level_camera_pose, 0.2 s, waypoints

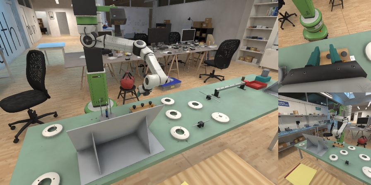R 15 501 956, -29 74 61, 91 2 42, 34. Base. Camera 616, 0 45 89, 100 0 0
R504625489471574561591502542034 B500500500

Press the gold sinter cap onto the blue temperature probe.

R524633486490577563599500516034
